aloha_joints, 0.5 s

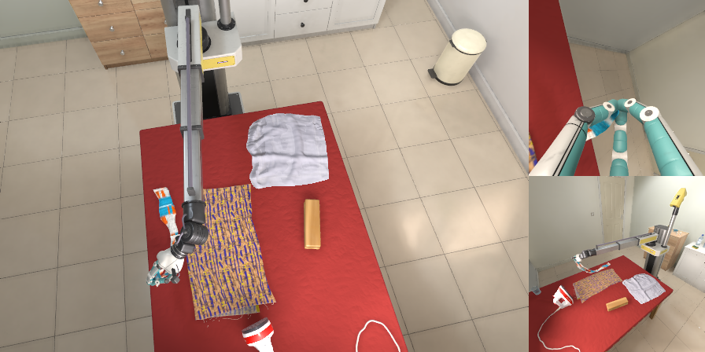R joints 6 270 270 -51 -63 130, 1118 -277 265, 38 -73 -57, -64 -65 41, 0, tips 0 -4 147, 5 4 148, -4 9 146. Torso joints 685. Camera 1444 39 1603, -44 10 -89, 20 98 1
[0.100, 0.270, 0.270, -0.883, -1.105, 2.273, 0.00, 0.000, -0.004, 0.147, 0.005, 0.004, 0.148, -0.004, 0.009, 0.146, 0.685]

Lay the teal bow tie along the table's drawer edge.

[0.110, 0.272, 0.272, -0.867, -1.081, 2.241, 0.26, 0.000, 0.023, 0.128, -0.027, -0.015, 0.118, 0.022, -0.013, 0.121, 0.686]
